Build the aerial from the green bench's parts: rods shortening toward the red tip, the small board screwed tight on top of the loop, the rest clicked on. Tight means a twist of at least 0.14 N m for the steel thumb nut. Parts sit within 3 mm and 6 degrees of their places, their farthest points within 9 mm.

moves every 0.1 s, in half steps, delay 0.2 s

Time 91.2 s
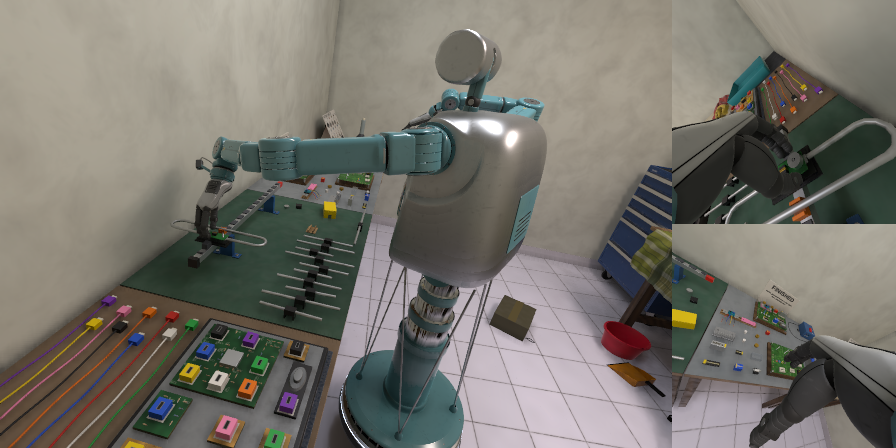C525 R594569618500600500426500567096t515488623i521606624m504606625e682521583 L427616465501600500503500600032t515477624i523430625m507429625e477551440

L493500505500478500500
L497500502500490503500
hold
L499500498500500500500
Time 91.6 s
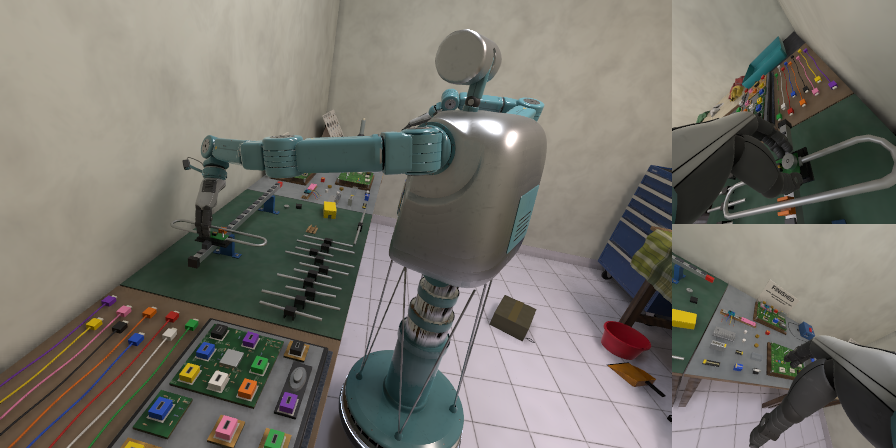C525 R594569618500600500426500567096t515488623i521606624m504606625e682521583 L425616465500600500487500599033t515477624i523430625m507429625e477552447

L500500500t500496500i500504500m500504500
hold
Li500504500m500499500
Lt500497501i500504500m500499500
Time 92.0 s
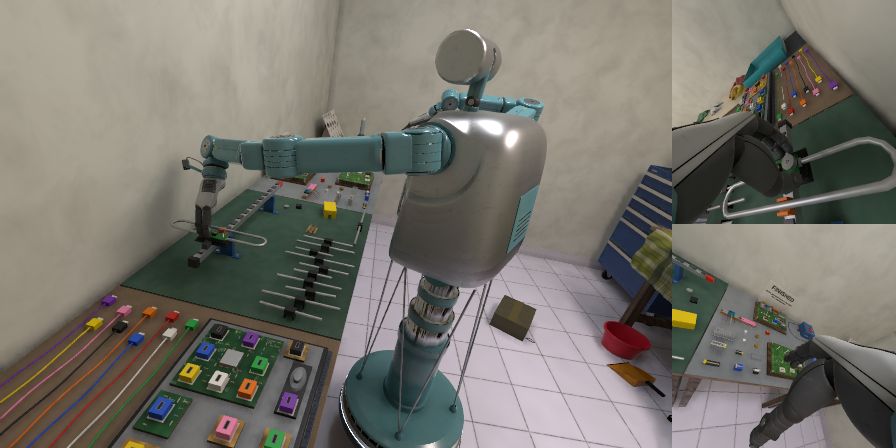C525 R594569618500600500426500567096t515488623i521606624m504606625e682521583 L425616465500600500486500599028t515474624i523433625m507430625e477552447

Li500504500
Lt500496500i500505500
Lt500495500i500502500
Lt500495500i500499500
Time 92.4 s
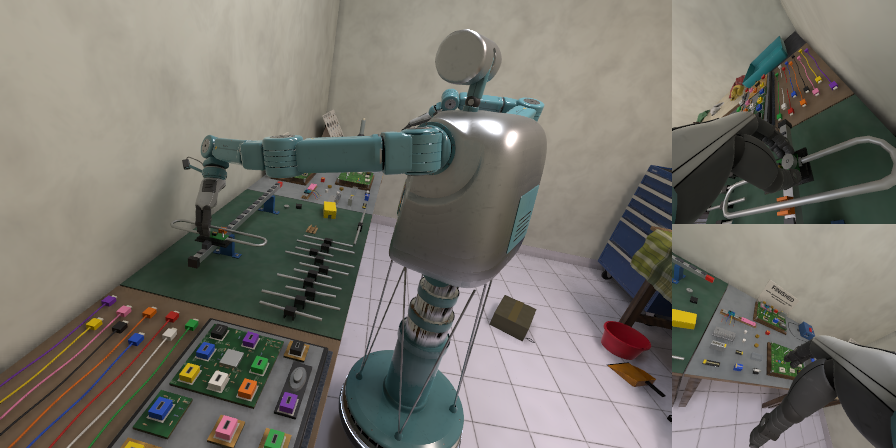C525 R594569618500600500426500567096t515488623i521606624m504606625e682521583 L425616465500600500487500599023t515471625i524437626m507429625e477552447

Lt500495500i500499500
Lt501493498i499506499m499504499
Lt501488495i499510497m499508497
Lt502481492i498513496m499511496
L500500500500508500500
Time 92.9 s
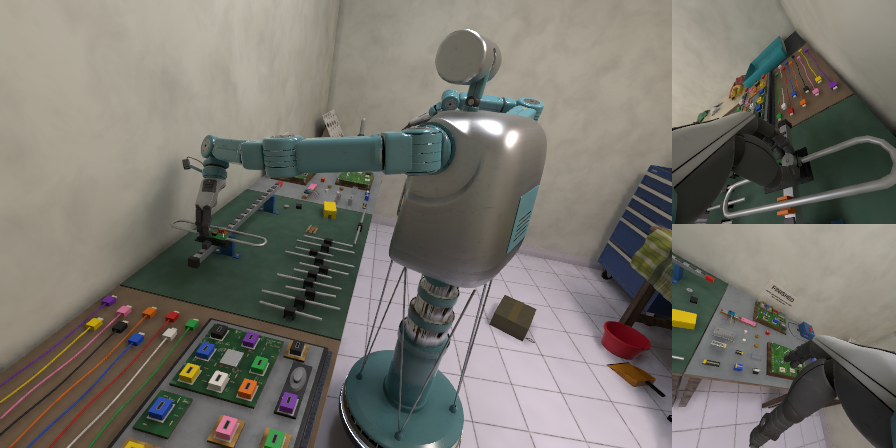C525 R594569618500600500426500567096t515488623i521606624m504606625e682521583 L425616465500600500487500599019t515467625i523437626m506429625e477552447

L502500499500524500500t502480493i498513496m500505499
L503500498500536500500t502478491i498515494m500506498
L503500498500540500500t501476490i498516494
L503500498500542500500t501474489i497517494m500506498
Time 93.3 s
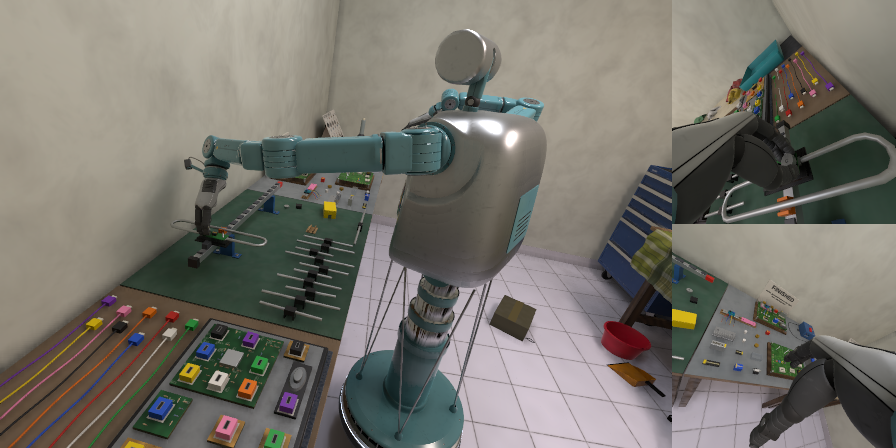C525 R593569618500600500426500567096t515488623i521606624m504606625e682521583 L425616466500600500494500600014t516465624i523437626m506436623e477552445

L503500498500542500500e499486457
L502500496500542500500i497518493
L502500496500542500500t500475489i498519493m500504499
L502500496502542499500
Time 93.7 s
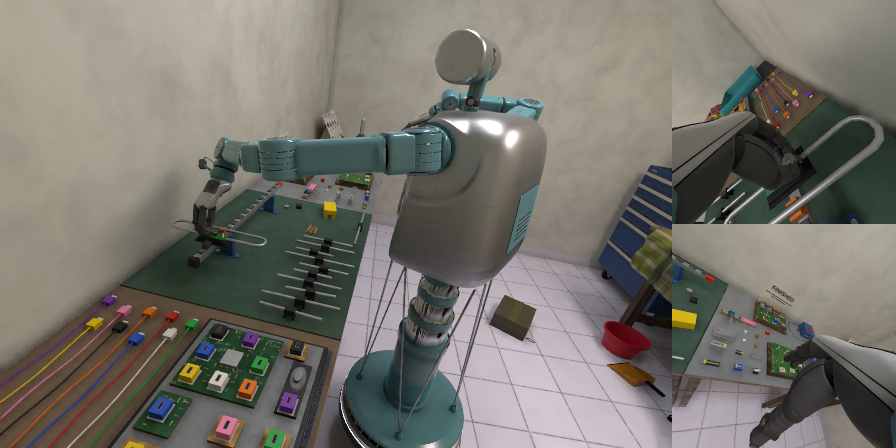C525 R594569618500600500426500567096t515488623i521606624m504606625e682521583 L426616465500600500527500596013t517465624i523436626m506439622e477550434

L502500496502542499500
L502500496500542500500t497475489i497521492m500501499
L499500496500542500500
L499500496502542499500t494476489
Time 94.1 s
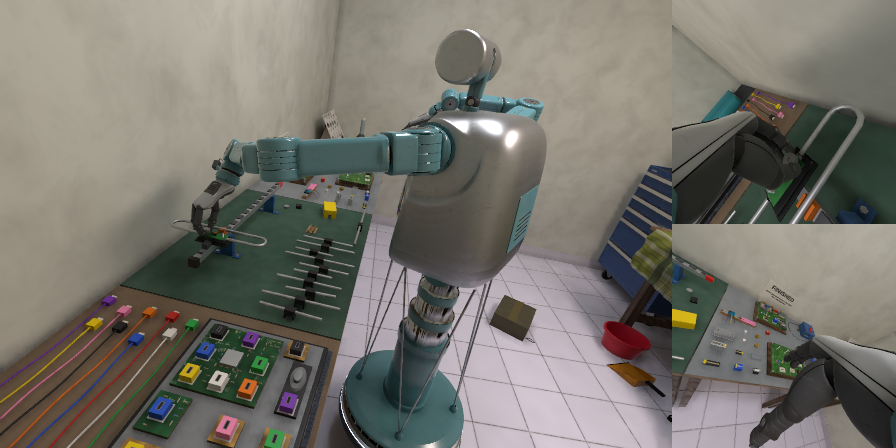C525 R594569618500600500426500567096t515488623i521606624m504606625e682521583 L426616465500600500554500584012t520465623i525435626m506441622e478549426

L500498493502542499500
L498498494500542500500
L498500494500542500500t493477490i496519493
L499500496500534500500
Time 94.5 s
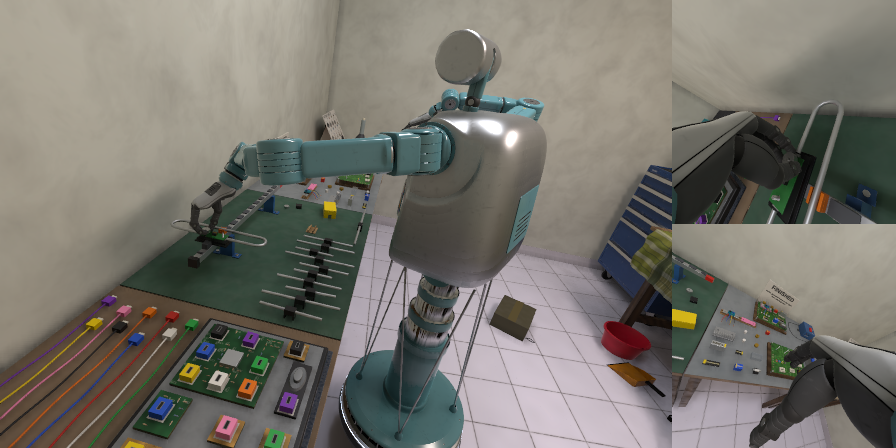C525 R594569618500600500426500567096t515488623i521606624m504606625e682521583 L426616465500600500576500565010t521464623i525437626m505440622e479548418

L498500497t490476489i496518493
Li496517494
hold
hold
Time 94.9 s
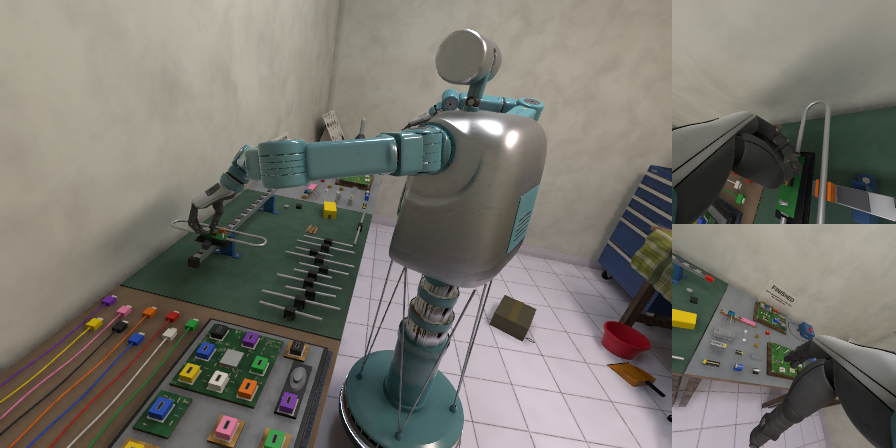C525 R594569618500600500426500567096t515488623i521606624m504606625e682521583 L426615465499600500586501550011t521464623i524437626m505440622e481547414

Lt495483493i498513495
Lt497494498i499505499m500501500
Lt500501500i500499500m500499500
Lm500498500
Lt499501500i500498500m500497500
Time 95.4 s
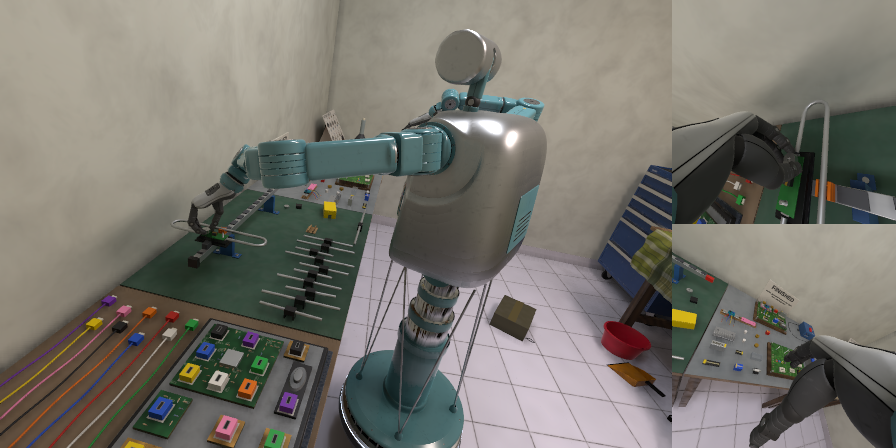C525 R594569618500600500426500567096t515488623i521606624m504606625e682521583 L426615465499600500587500550013t522466624i524436626m505440622e481547414

Lt498501500i500498500m500497501
Lt497507500i500494500m500494501
Lt495510500m501492502
Lt494510500
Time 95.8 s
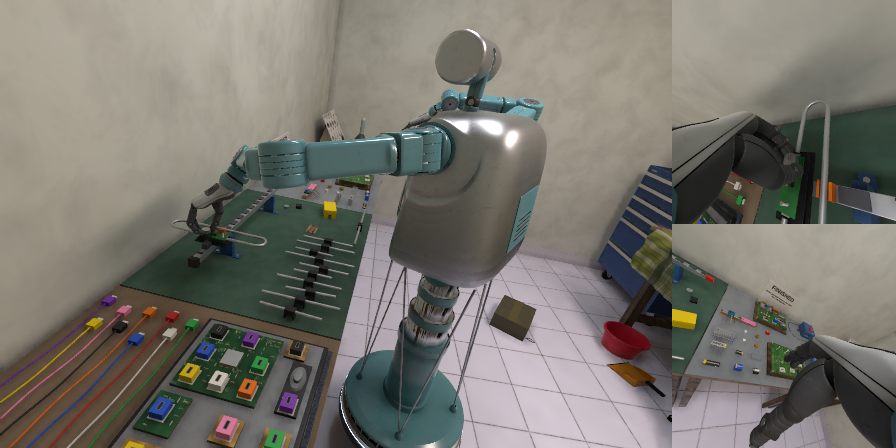C525 R594569618500600500426500567096t515488623i521606624m504606625e682521583 L426616464500600500587500550018t522468624i524434626m505437623e481547414

Lt496505500m501497501
L500500500500498500500m501499501
L497500502500486500500e492496520
L495500506500468500500t500499500i499500499
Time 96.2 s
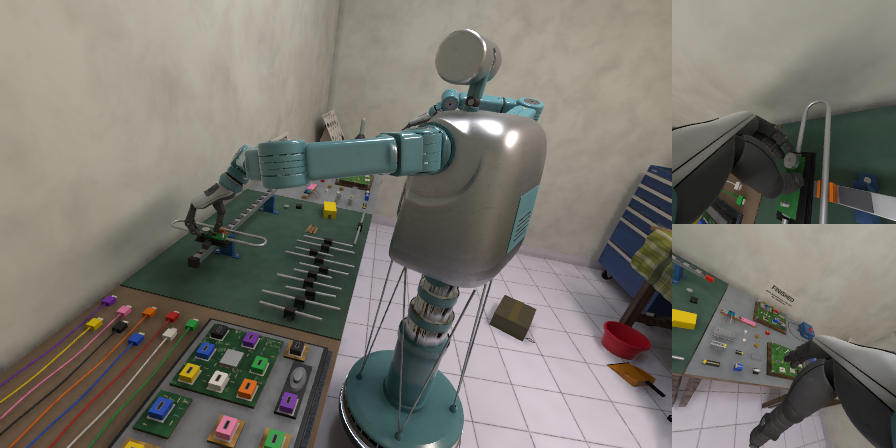C525 R594569618500600500426500567096t515488623i521606624m504606625e682521583 L426616464500600500586500550034t516478624i524429626m506430625e481547414

L495500506500444500500
L497502502500426500500
L498500501500418500500
L501500502500416500500
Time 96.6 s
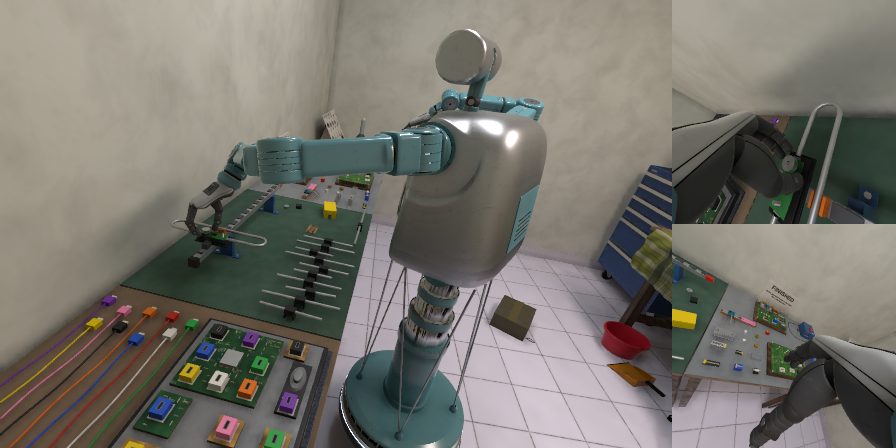C525 R594569618500600500426500567096t515488623i521606624m504606625e682521583 L425616465500600500568500573033t515477624i524429625m506429625e479547420

L501500502500416500500e493510581
L500500500499420498500
L498498501500436500500
L500500503500454500500
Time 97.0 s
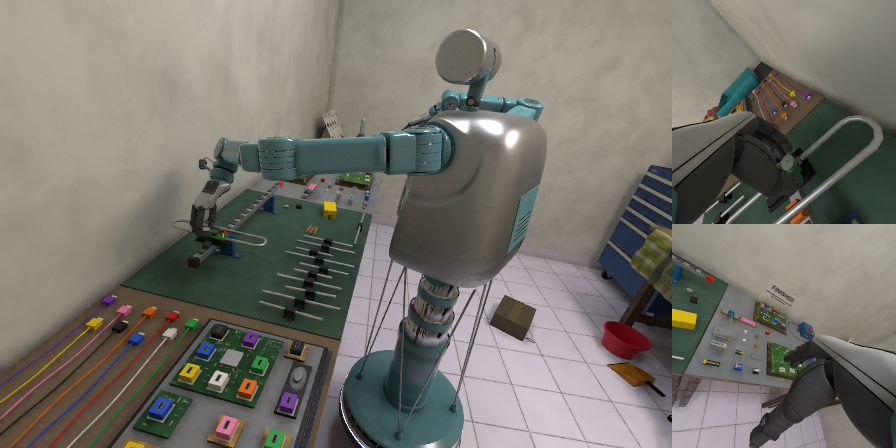C525 R594569618500600500426500567096t515488623i521606624m504606625e682521583 L425616465500600501515499599033t515477624i523429625m506429625e477551436

L501500502498476501500
L500500500
L500500500500498500500
L500500500500500500500t500499501i500501501
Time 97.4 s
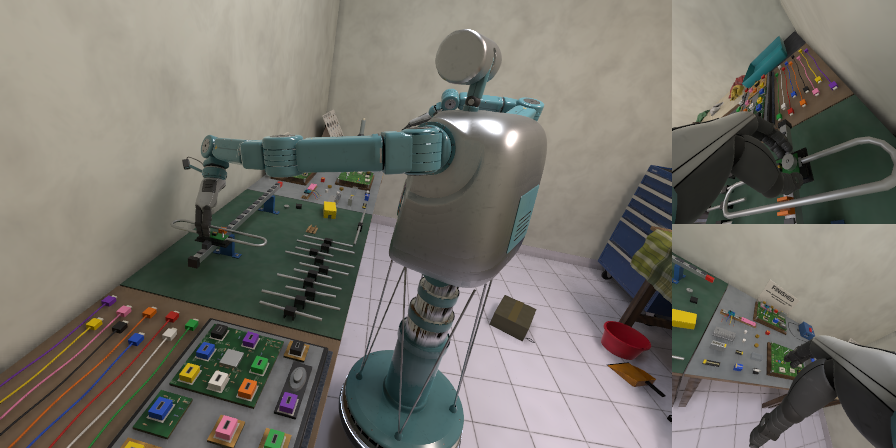C525 R594569618500600500426500567096t515488623i521606624m504606625e682521583 L425616465500600500486500599033t515477624i523429625m507429625e477552447

Lt500496500i500504500
Lt500496500i500505500
Lt500495500i500506500
Li500505500
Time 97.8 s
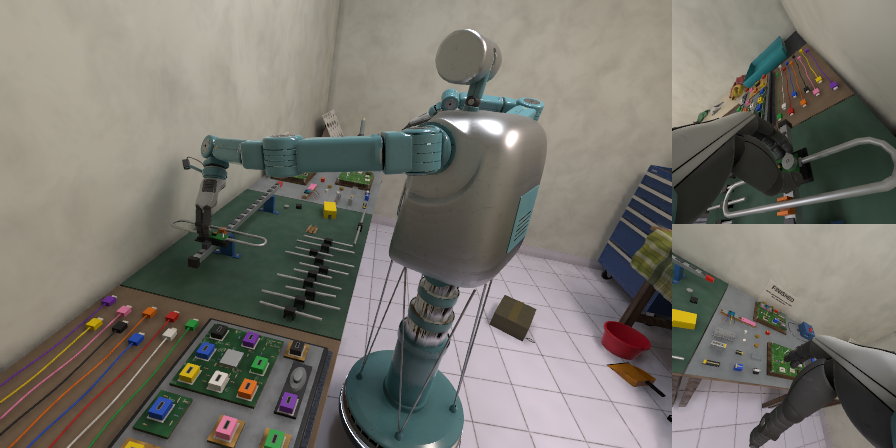C525 R594569618500600500426500567096t515488623i521606624m504606625e682521583 L425616465500600500486500599029t515474624i523432625m507429625e477552447

Lt500496500i500505500
Lt500496500i500506500
Lt500496500i500500499
Lt499496500i500499499
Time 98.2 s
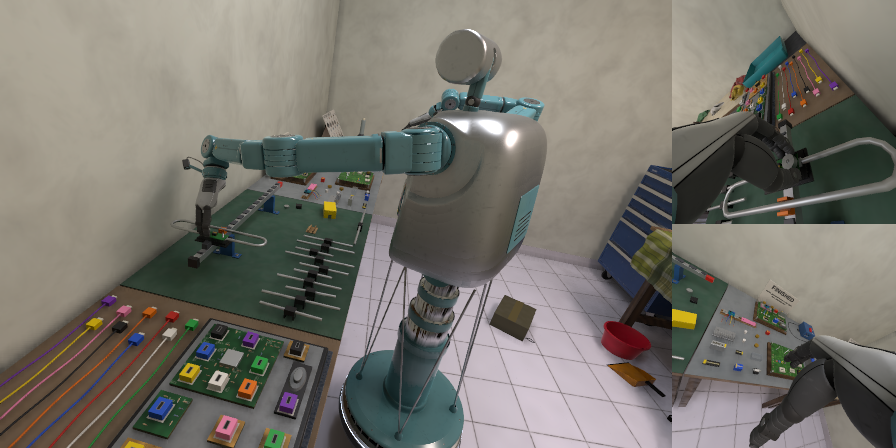C525 R594569618500600500426500567096t515488623i521606624m504606625e682521583 L425616465500600500486500599021t516469624i524437626m507429625e477552447

Lt499500500i500503500
Lt500493498i499508499m500505499
Lt502485495i498512497m499509497
L500500500500502500500t501488496i498509497m500506498
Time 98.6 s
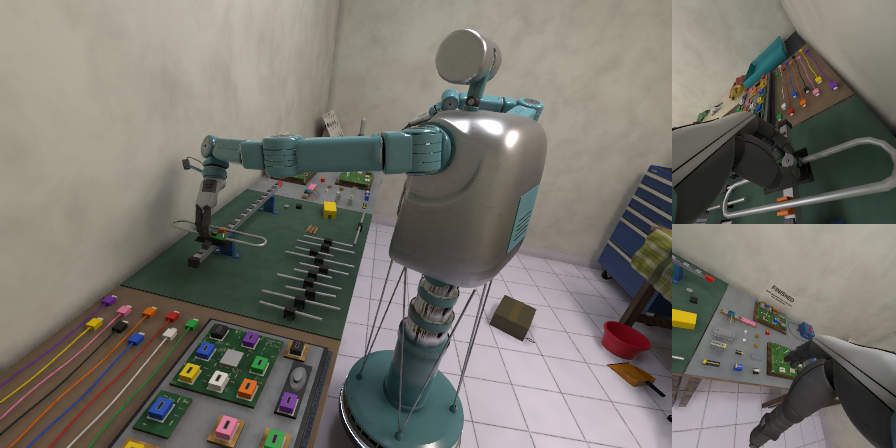C525 R594569618500600500426500567096t515488623i521606624m504606625e682521583 L425616465500600500486500599018t515467624i524438626m507430625e477552447

L500500500500516500500t501488496i499510497m500504499
L502500499500532500500t502486495i498511496m500503499
L504500499500540500500t502483494i498513496m500505499
L503500498500542500500t501482493i497514495
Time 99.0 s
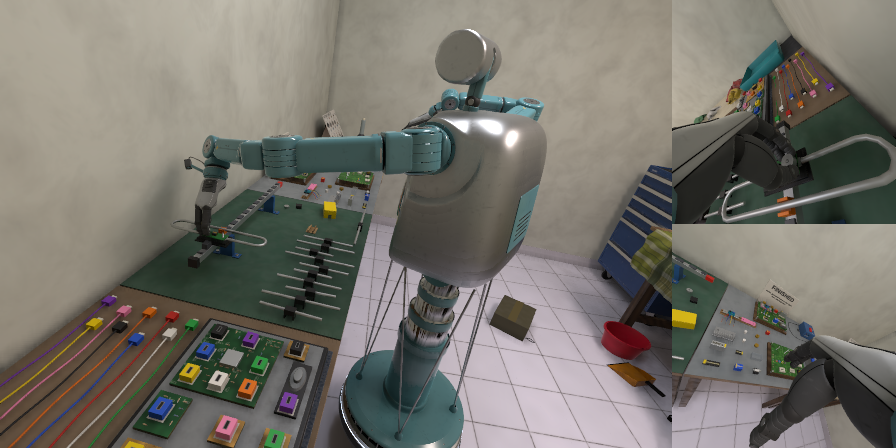C525 R594569618500600500426500567096t515488623i521606624m504606625e682521583 L425616465500600500498500600013t516465624i525439626m506436624e477552443

L503500498502542499500t500480493
L503500498502540499500t499477491i497517494m500505498
L503500498500540500500t498475489i497519493m500506497
L503500498500542500500t497474488e501484460
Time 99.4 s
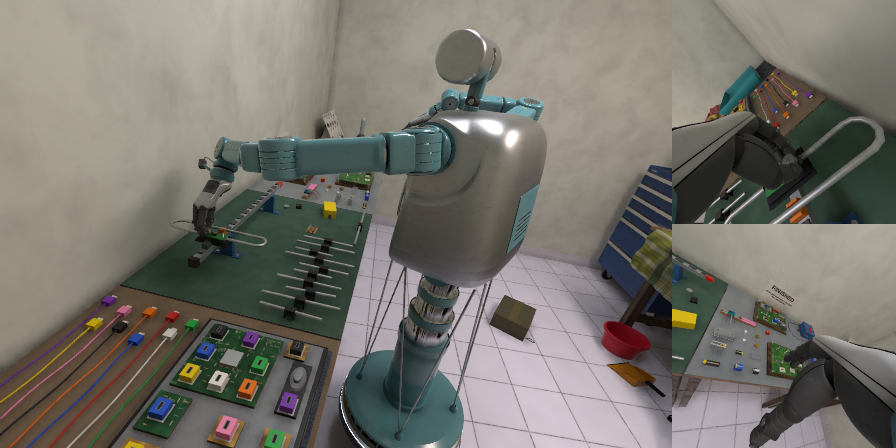C525 R594569618500600500426500567096t515488623i521606624m504606625e682521583 L426616465500600500527500596013t520465624i524438626m506438623e477551434

L503500498500542500500t495474489i496521492
L505500497502542499500t494475489
L504500495500542497500
L504500492499540498500t492477490i496518493
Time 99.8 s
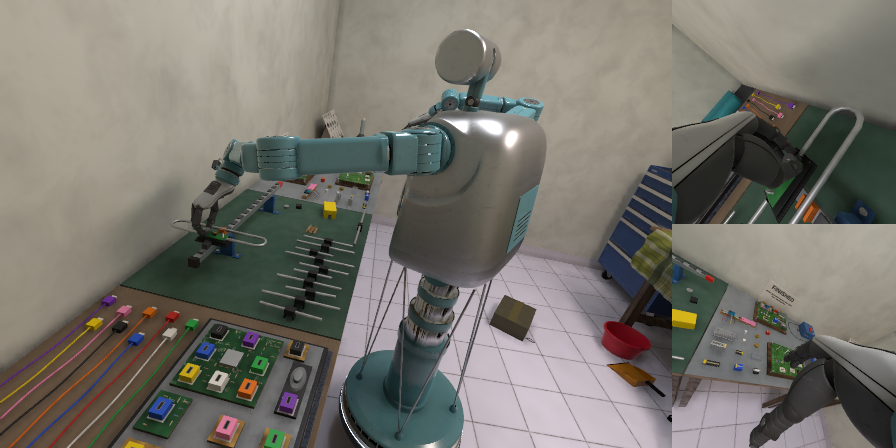C525 R593569618500600500426500567096t515488623i521606624m504606625e682521583 L426616465499600500554500584009t523463623i525439626m506438623e477548427

L504500492500524500500
L504500495500510500500t490477489
L504500495
hold
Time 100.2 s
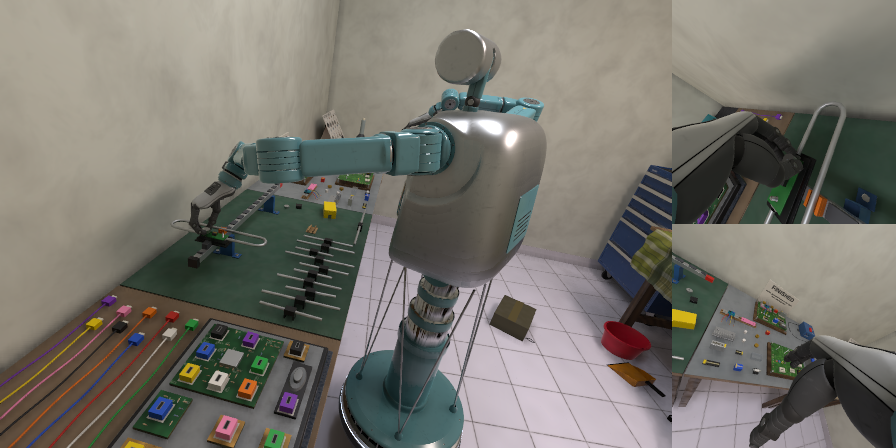C525 R593569618500600500426500567096t515488623i521606624m504606625e682521583 L426616465499600501568500573009t523463623i524439626m506439623e478548422

Lt488477489
hold
Lt487477489
Lt494489496i498510497m500502499
Lt501500500i500501500m500501500
Lt500501500i500499500m500499500
Lt499501500i500499500m500498500
Lt498502500i499499499m500497500
Lt498502500i499498499m500497500
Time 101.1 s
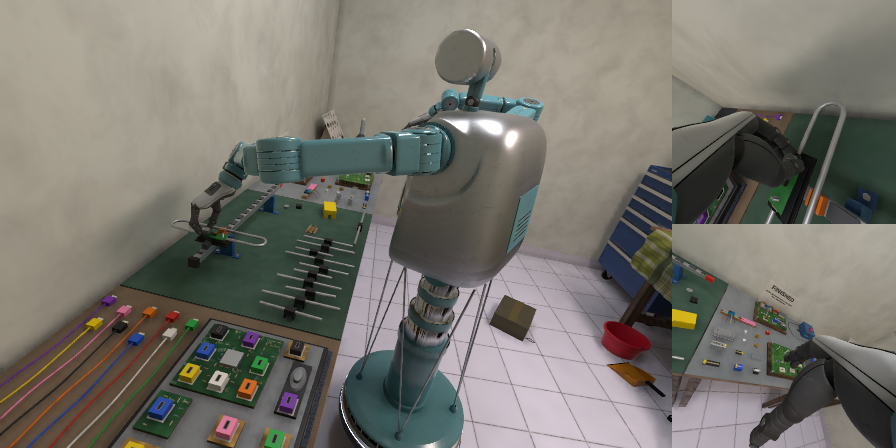C525 R593569618500600500426500567096t515488623i521606624m504606625e682521583 L426616465499600500569500573012t526464624i525437627m506438623e478548422

Lt494511500i499490498m500491501
Lt491513501i499491499m500491502
Lt491510501i499494500m501494502
Lt495503500i499500500m501499501
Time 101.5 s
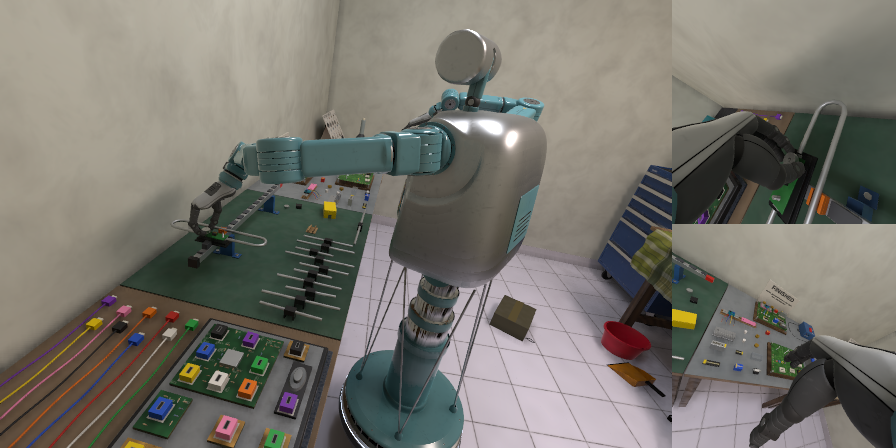C525 R594569618500600500426500567096t515488623i521606624m504606625e682521583 L426616464500600500569500573021t523469624i524433626m506433623e478548421

L500488503i500502500m500502501
L501470504500502500500t500499500
L507458517498512501500t500498500i501500500m500499500
L516460537494524502500t500493499i500502500m500502499
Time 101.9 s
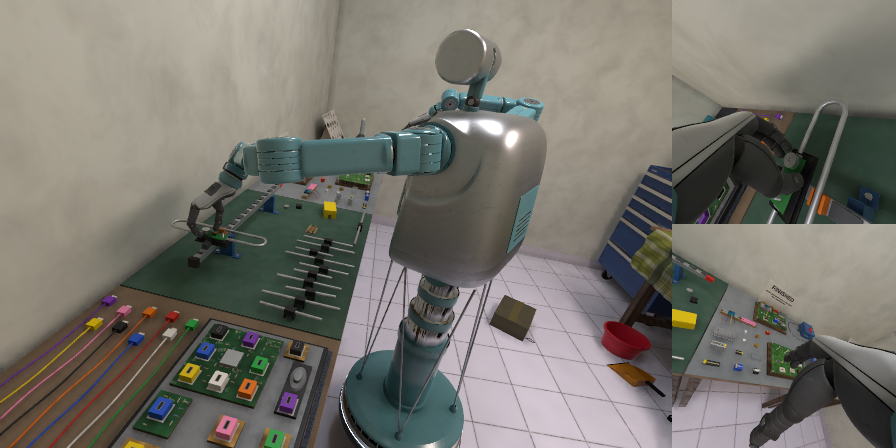C525 R594569618500600500426500567096t515488623i521606624m504606625e682521583 L426615465500600500569500573035t515477624i523428625m507428625e478547421

L522468553492532503500t500498500i500501500
L525476561492536503500t500502500m500501500
L525482563493538505500
L526486562493540505500e494490523
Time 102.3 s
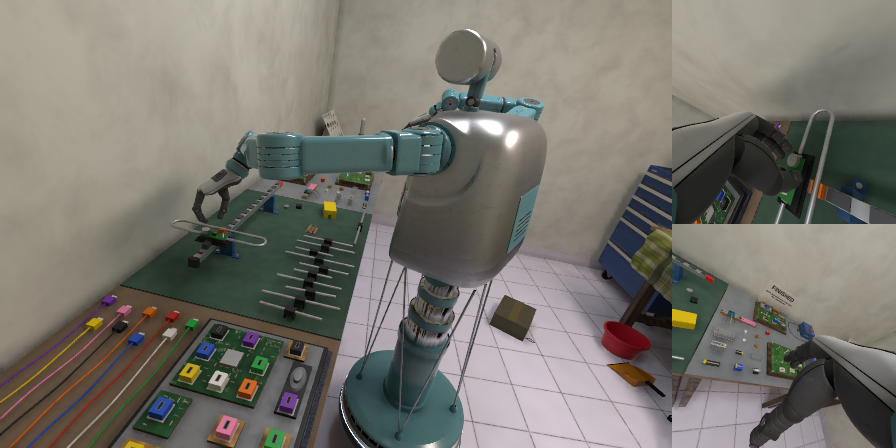C525 R594569618500600500426500567096t515488623i521606624m504606625e682521583 L430607473498600497580504559029t515474624i524430625m506430625e478545423

L526486562491540504500
L525484561491538504500
L525484561492538503500
L525484561493538505500
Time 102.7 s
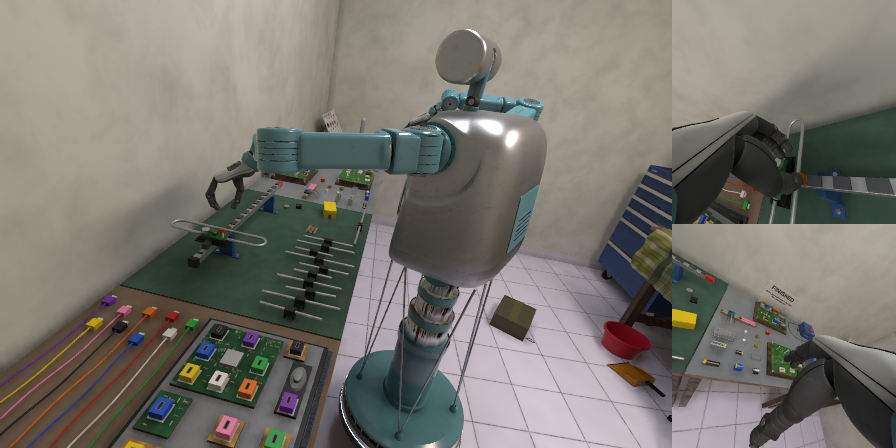C525 R594569618500600500426500567096t515488623i521606624m504606625e682521583 L434604484494600492592509537032t515477624i524430625m506430625e477543427

L525484561493538505500
L525486561493538505500
L526486562492538503500e497488527
L526488562492538503500e497488531
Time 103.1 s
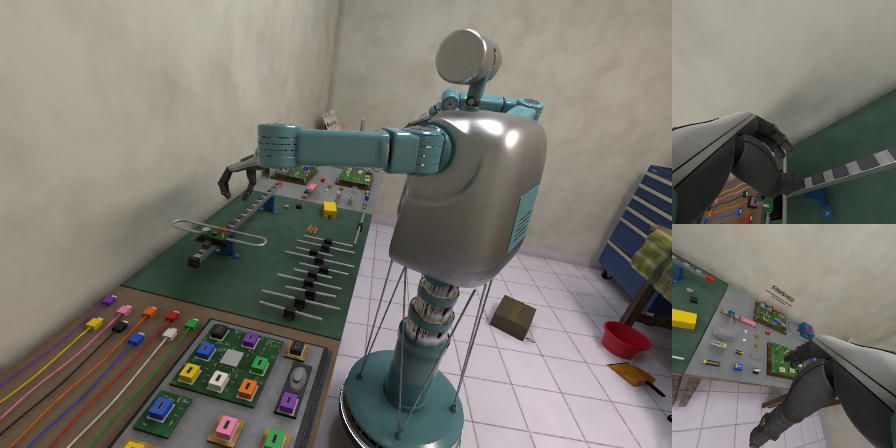C525 R594569618500600500426500567096t515488623i521606624m504606625e682521583 L440600498487599489599514507032t515477624i524430625m506430625e476543433

L525490561492538503500e498490528
L525494561493540505500
L525498561493540505500
L525502561493538505500
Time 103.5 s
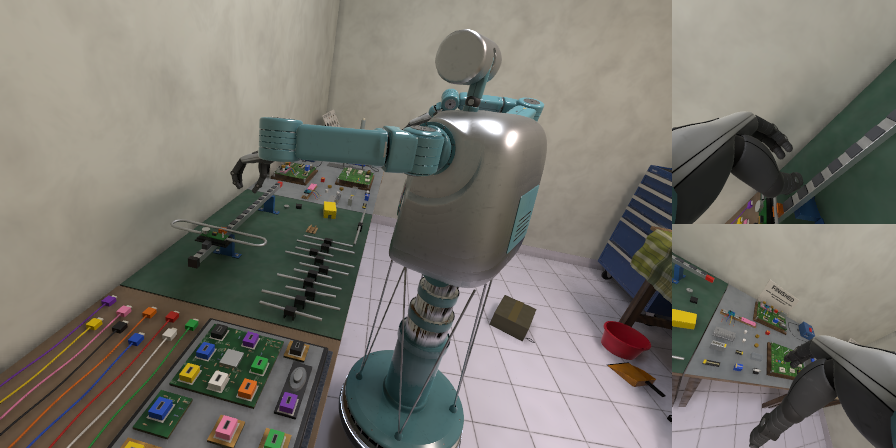C525 R594569618500600500426500567096t515488623i521606624m504606625e682521583 L445598511481597488596516479032t515477624i524430625m506430625e475541439

L525508561492538503500
L527514559492538503500
L527518559493538505500e503500532
L525522561493538505500
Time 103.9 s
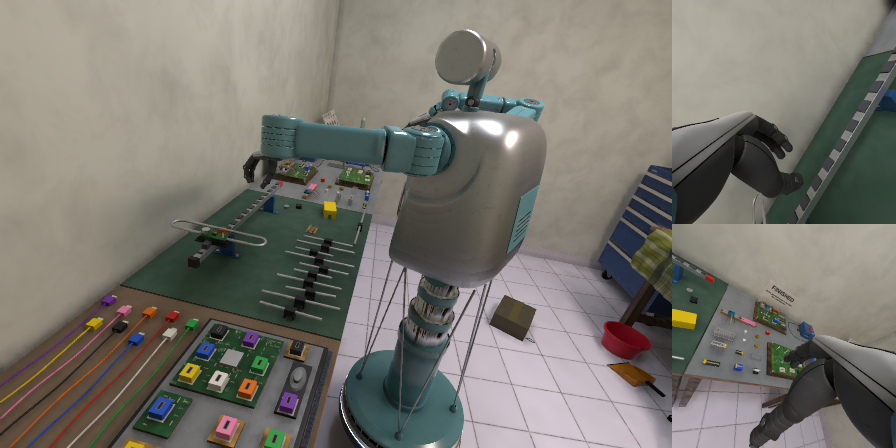C525 R594569618500600500426500567096t515488623i521606624m504606625e682521583 L450598523475596488586516452032t515477624i524430625m506430625e476541446

L524526559493538505500
L526534558491538504500
L524536559493540505500
L525538561493540505500
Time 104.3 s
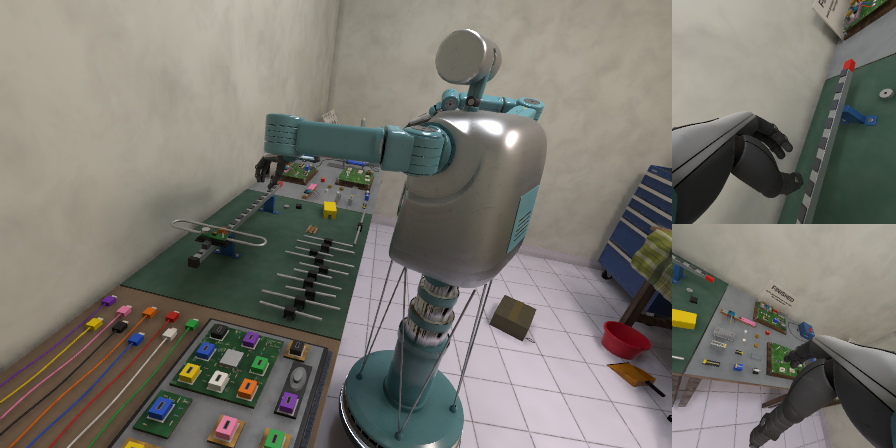C525 R594569618500600500426500567096t515488623i521606624m504606625e682521583 L455603536469595491569516429032t515477624i524430625m506430625e477543453

L525540561493538505500e511512541
L525540561492538503500
L525540561492538503500
L526542558493538505500
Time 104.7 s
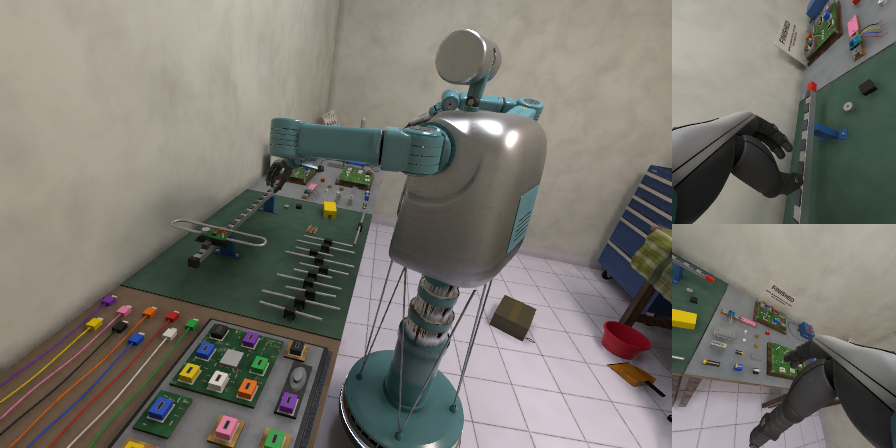C525 R594569618500600500426500567096t515488623i521606624m504606625e682521583 L460611549464593495546513412032t515477624i524430625m506430625e479546462

L526540558493538505500
L526540558493540505500
L524540559492540503500
L524540559492538503500e534506559
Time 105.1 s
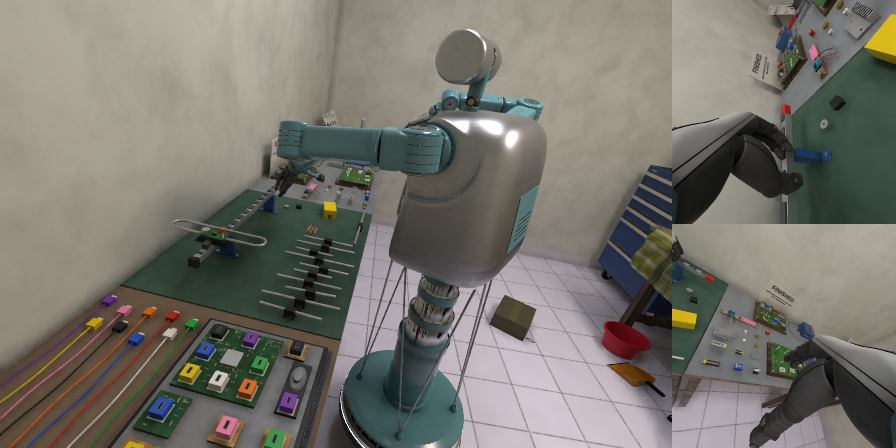C525 R594569618500600500426500567096t515488623i521606624m504606625e682521583 L465620561460592500520508402032t515477624i524430625m506430625e483550472

L524540559492538503500
L524540559493538505500
L520540550495532503500e545534551
L513538532498520504500e537542533
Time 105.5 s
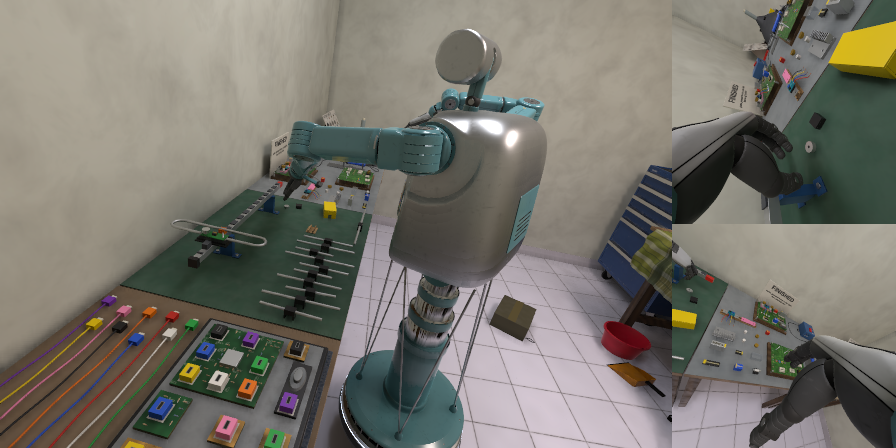C525 R594569618500600500426500567096t515488623i521606624m504606625e682521583 L470628574459591506492503400032t515477624i524430625m506430625e492552485

L505530514500510503500
L501516504
hold
hold
